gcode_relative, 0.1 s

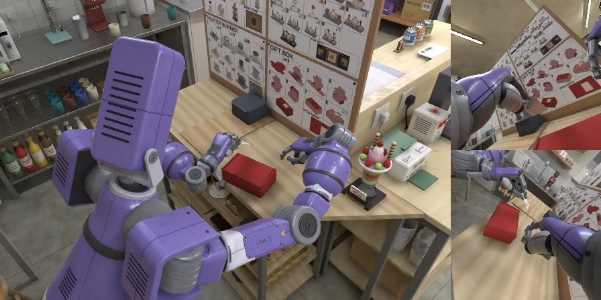R 621 -48 968, 0 9 -100, 3 100 9, 0, tips 32 78 94, 29 110 121, 5 40 64, -10 38 58. L 541 166 993, 87 19 -45, -42 -17 -89, 0, tips 15 -42 123, 17 -53 125, 6 -45 63, -10 -43 56. Base. Camera -83 -570 1800, 46 60 -66, 76 -65 -6

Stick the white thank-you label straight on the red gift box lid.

T2 G91 G1 X-9.2 Y-17.5 Z-4.1 A-0.2 B0.0 C1.2 S0.0
T2 M100 (index) 0.3 1.0 -0.3
